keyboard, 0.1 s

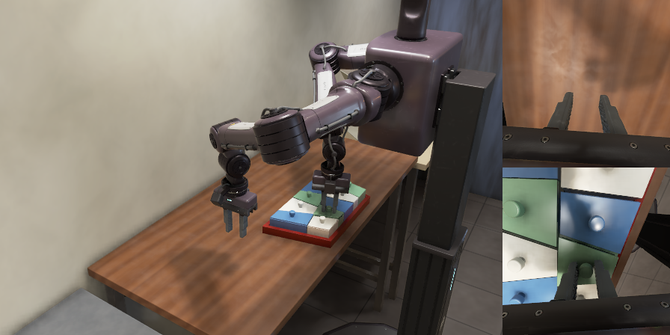R 237 816 1276, 0 100 0, 97 0 -24, 22. L -49 757 1080, 0 100 0, -83 0 55, 36. Base. Camera 1739, 0 46 89, 100 1 0

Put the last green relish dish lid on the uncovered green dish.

R> z13
